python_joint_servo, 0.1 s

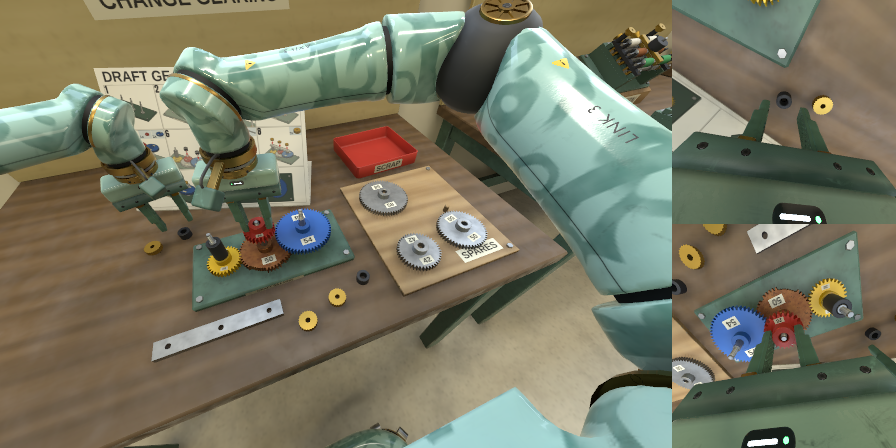R joints 123 9 -103 86 -103 97 -127, 531 6 95, -1 0 -100, 16 99 0, 29. L joints 117 24 -110 69 -104 94 -152, 648 170 45, 0 0 -100, -24 97 0, 39. Torso joints 174. Base. Camera 218 -27 412, 62 -23 -75, -35 -94 0
right.servo_j([2.143, 0.150, -1.799, 1.495, -1.793, 1.701, -2.208])
right.gripper.move(0.029)
left.servo_j([2.039, 0.413, -1.916, 1.206, -1.811, 1.638, -2.651])
left.gripper.move(0.039)
torso.move(0.174)
base.move(0.000, 0.000, 0.000)

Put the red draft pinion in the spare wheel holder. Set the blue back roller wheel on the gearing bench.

right.servo_j([2.209, 0.149, -1.780, 1.471, -1.755, 1.762, -2.259])
right.gripper.move(0.018)
left.servo_j([2.135, 0.399, -1.915, 1.201, -1.784, 1.736, -2.702])
